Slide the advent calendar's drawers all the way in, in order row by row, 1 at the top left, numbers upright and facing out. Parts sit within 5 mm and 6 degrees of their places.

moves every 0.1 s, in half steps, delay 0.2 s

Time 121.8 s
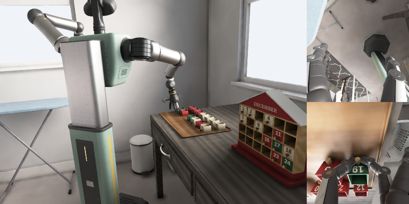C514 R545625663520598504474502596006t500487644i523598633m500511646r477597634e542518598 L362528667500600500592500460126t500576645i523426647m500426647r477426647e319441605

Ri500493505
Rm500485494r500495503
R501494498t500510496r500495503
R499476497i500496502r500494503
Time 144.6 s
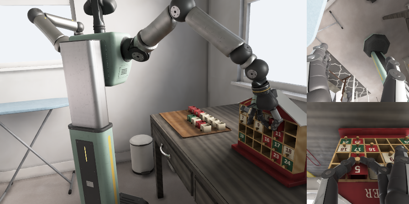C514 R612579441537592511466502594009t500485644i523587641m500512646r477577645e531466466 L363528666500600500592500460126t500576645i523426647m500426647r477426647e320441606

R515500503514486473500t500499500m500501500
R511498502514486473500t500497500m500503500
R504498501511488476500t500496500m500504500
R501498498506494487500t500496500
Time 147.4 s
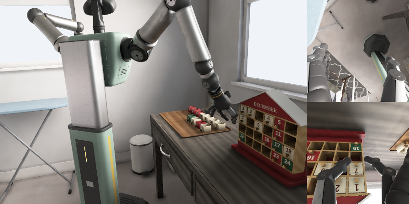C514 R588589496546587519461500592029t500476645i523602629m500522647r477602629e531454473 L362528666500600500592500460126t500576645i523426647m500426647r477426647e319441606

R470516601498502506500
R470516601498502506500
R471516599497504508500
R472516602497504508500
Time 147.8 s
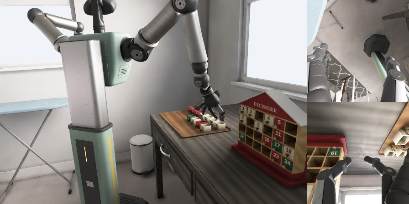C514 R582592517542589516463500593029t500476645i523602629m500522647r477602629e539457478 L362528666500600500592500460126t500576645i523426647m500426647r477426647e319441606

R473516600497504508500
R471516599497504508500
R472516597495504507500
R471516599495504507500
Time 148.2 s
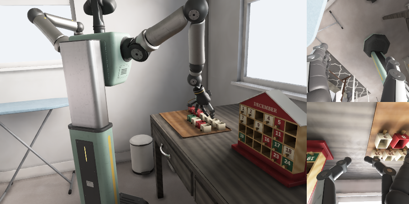C514 R576596537537592513465501594029t500476645i523602629m500522647r477602629e549464483 L362528666500600500592500460126t500576645i523426647m500426647r477426647e319441606

R472514597497506508500
R472514597497506508500
R472516597498504506500
R472516597498504506500
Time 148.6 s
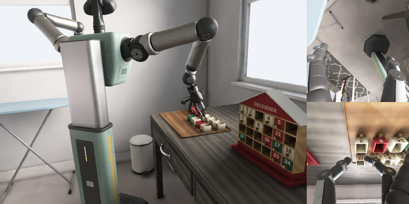C514 R569600562532594509469501595029t500476645i523602629m500522647r477602629e565489496 L363528666500600500592500460126t500576645i523426647m500426647r477426647e319441606

R472516597495504507500
R473514586495504507500e516600591
R476512573497502505500e510562584
R479510570498502503500e510530584
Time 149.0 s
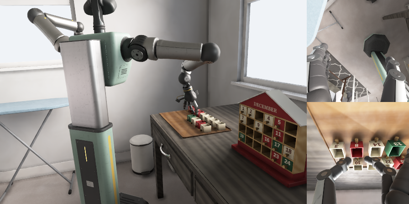C514 R563604583527596507471501596029t500476645i523602629m500522647r477602629e570514514 L363528666500600500592500460126t500576645i523426647m500426647r477426647e319441606

R476512578498502506500e508512598
R473514588498504506500e504506607
R475520587498504506500e498498605
R479526577498502506500e494492593
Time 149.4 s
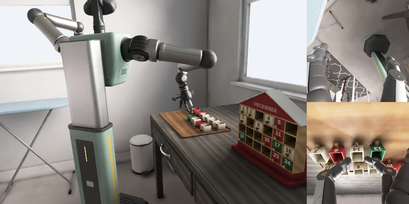C514 R558607600523597505473502596029t500476645i523602629m500522647r477602629e571518535 L362528666500600500592500460126t500576645i523426647m500426647r477426647e319441606

R487534547e493496560
R491538520e493502534
R498524503e497502515
R499508497
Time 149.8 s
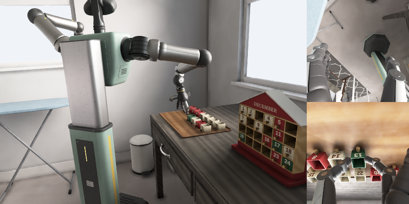C514 R555614612521598503474503597029t500476645i523602629m500522647r477602629e570518549 L362528667500600500592500460126t500576645i523426647m500426647r477426647e319441605

hold
hold
hold
hold
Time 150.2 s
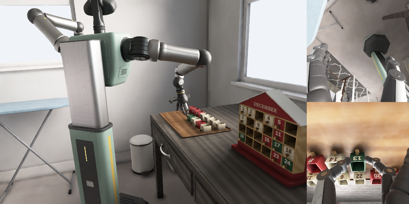C514 R555615612520598503474502597029t500476645i523602629m500522647r477602629e570518550 L362528666500600500592500460126t500576645i523426647m500426647r477426647e319441605

hold
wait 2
R508528496t500504500m500496500
R516554494500502500500t500505500m500495500
R513554495t500505500m500495500
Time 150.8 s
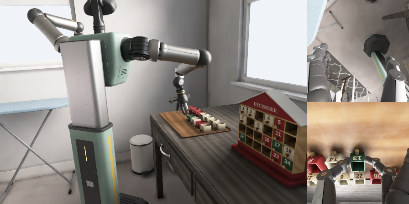C514 R555617612520598504474502597028t500476645i523602629m500522647r477602629e570518549 L362528666500600500592500460126t500576645i523426647m500426647r477426647e319441605

R506538499t500505500m500495500
R503518499t500505500m500495500
R498504499t500505500m500495500
Rt500505500m500495500
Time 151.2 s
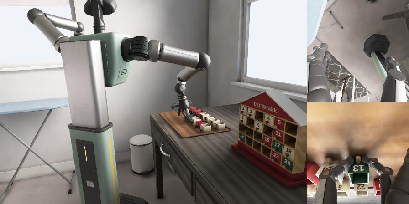C514 R557626612520598503475502597016t500482645i523602629m500516646r477602629e569522550 L362528666500600500592500460126t500576645i523426647m500426647r477426647e319441605

Rt500505500m500495500
Rt500505500m500495500
Rt500504498m500494497
Rt500512494i500495504m500481491r500495504
R502500497t500520489i500494505m500470482r500494505
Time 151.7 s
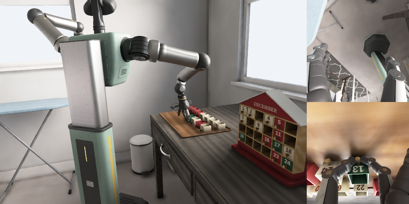C514 R557626612520598503475502597009t500486646i523602629m500513647r477602629e569522550 L362528666500600500592500460126t500576645i523426647m500426647r477426647e319441605

R501490498t500522489i500494505m500468481r500494505
R501482498t500519491i500494505m500471484r500494505
R498484499t500513495i500494505m500480491r500494505
Rt500509497i500493505m500485494r500493505
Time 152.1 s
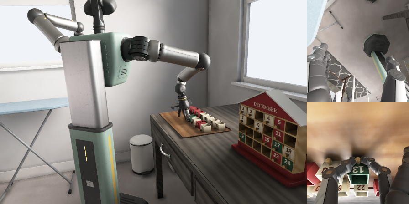C514 R557625611520598503475502597006t500488644i523597634m500511646r477597634e569521549 L362528667500600500592500460126t500576645i523426647m500426647r477426647e319441605

Ri500493505r500493504
Rt500509496r500493504
R501496498i500495503r500493504
R499478497i500497502r500493504
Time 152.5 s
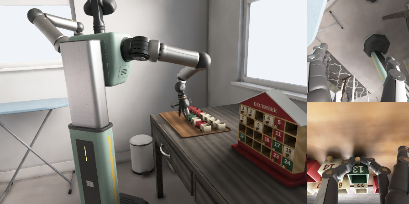C514 R557624611520598503475502597007t500487645i523590640m500511646r477589640e569521549 L362528666500600500592500460126t500576645i523426647m500426647r477426647e319441605

R501456496r500493504
R502438482i500498501
R507432466501500498500i500499500r500496502e514456466
R511446437502498497500e513454441
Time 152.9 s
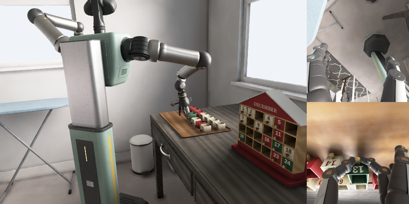C514 R557619611520598503475502597007t500487645i523586642m500511646r477582643e570519548 L362528667500600500592500460126t500576645i523426647m500426647r477426647e319441605

R515466411501496496500i500499500e510464417
R516484395501494496500i500497502
R516494395501494496500i500496502r500499500
R517498393501496496500i500496502
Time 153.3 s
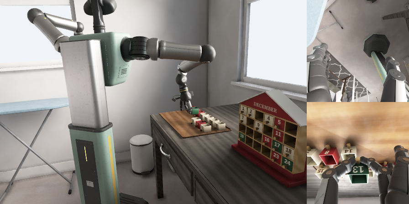C514 R560608599522597505474501596007t500487645i523585642m500511646r477579645e573511535 L362528667500600500592500460126t500576645i523426647m500426647r477426647e319441606

R517498398501496496500i500498501
R517496398501496496500i500498500
R517496398501496496500
R516496395501496496500
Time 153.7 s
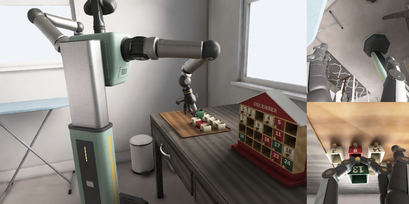C514 R564608573526596507470502595007t500487645i523581644m500511646r477578645e569504504 L363528666500600500592500460126t500576645i523426647m500426647r477426647e319441606

R517496393501496496500i500498501
R516496395502496497500
R515496396502496497500e427454409
R516496395501496496500
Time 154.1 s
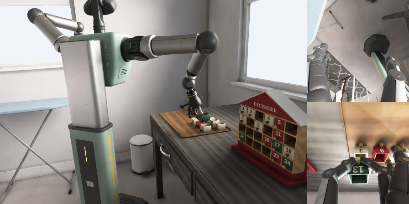C514 R568607551529595508467502594007t500487645i523578645m500511646r477578645e557493482 L363528666500600500592500460126t500576645i523426647m500426647r477426647e319441606

R518496396501496496500
R516496395502494494500
R517496398503494495500e421462449
R518496396502494497500e426470456
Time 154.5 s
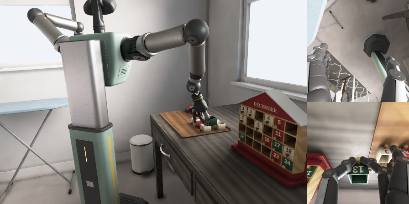C514 R572607528531594510465502593007t500487645i523577645m500511646r477578645e540483466 L362528666500600500592500460126t500576645i523426647m500426647r477426647e319441606

R521496395501496496500e433474464
R521496398501496496500e446474476
R523496399502496497500e476462500
R528496410502496497500e498462513
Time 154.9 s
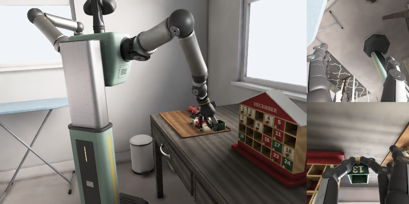C514 R577606506534593512461502592007t500487645i523577645m500511646r477578645e526477459 L362528666500600500592500460126t500576645i523426647m500426647r477426647e319441606

R530498428501498496500e502480508
R534498458e505496503
R533498484e511506502
R523498499
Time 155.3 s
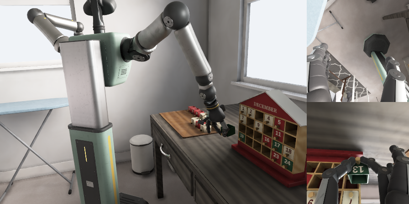C514 R582605490536592514459502591007t500487645i523577645m500511646r477578645e526472460 L362528666500600500592500460126t500576645i523426647m500426647r477426647e320441606

hold
hold
hold
R498498499
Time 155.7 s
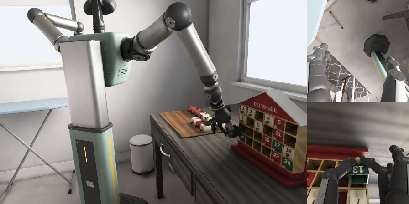C514 R587606488536592514459502591007t500487645i523577645m500511646r477578645e527473461 L363528666500600500592500460126t500576645i523426647m500426647r477426647e319441606

R501498498
R513494502501498498500
R524492507502498497500
R524494507
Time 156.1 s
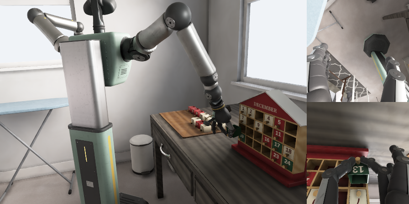C514 R588605488537592514459502591007t500487645i523577645m500511646r477578645e528473461 L362528666500600500592500460126t500576645i523426647m500426647r477426647e319441606

R519498504
R511504495
R506508492
R506504495499502502500
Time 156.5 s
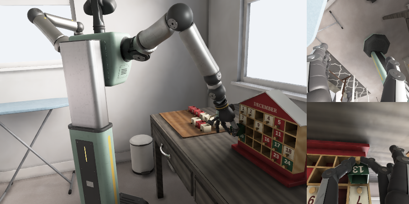C514 R593605489537592515459502591007t500487645i523577645m500511646r477578645e529474461 L363528666500600500592500460126t500576645i523426647m500426647r477426647e319441606

R506498502498504503500
R508492510495510507500
R510488517494514513500
R514486519494516515500
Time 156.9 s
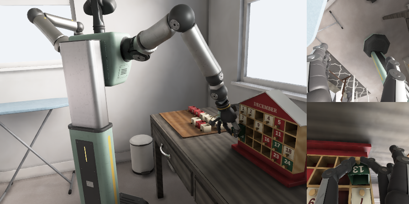C514 R594605489535593512462503592007t500487645i523577645m500511646r477578645e532474463 L362528666500600500592500460126t500576645i523426647m500426647r477426647e319441606

R514486515496516517500
R509490508498510511500
hold
hold
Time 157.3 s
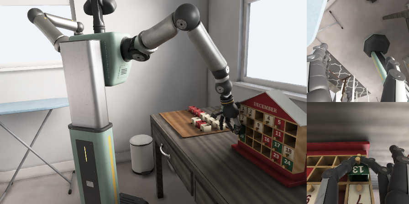C514 R597603492527596506471502596007t500487645i523577645m500511646r477578645e536473466 L363528666500600500592500460126t500576645i523426647m500426647r477426647e319441606

R497498501500500500500
R497498501
R500498500501500498500t500507497m500488495
R504500501504496491500t500502499m500496498
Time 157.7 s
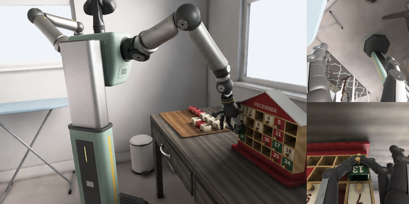C514 R597603492526596505472502596007t500487645i523577645m500511646r477578645e537473467 L362528666500600500592500460126t500576645i523426647m500426647r477426647e320441606

R508500503508490481500t500499500m500501500
R509498501510488478500
R511498502511486476500t500499500m500501500
R512500503513486475500t500499500
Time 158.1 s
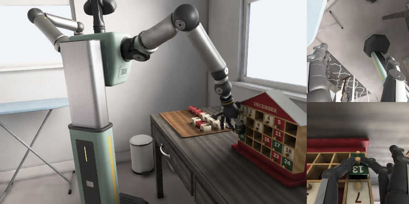C514 R599603493536593512466501594010t500486645i523577645m500513647r477578645e534474464 L363528666500600500592500460126t500576645i523426647m500426647r477426647e320441606

R514500505512486472500t500497500m500503500
R509500504512486472500t500495500m500504500
R506500502511488476500m500503500e471532475
R501500498506494487500
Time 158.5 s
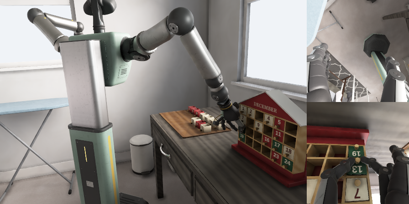C514 R602603494550584523458500591013t500484645i523577645m500514647r477578645e530477461 L362528666500600500592500460126t500576645i523426647m500426647r477426647e320441606

Rt500499500i500510495m500501500r500509495
Ri500516491r500516491
Ri500519488m500501500r500517490
Ri500515490r500515490
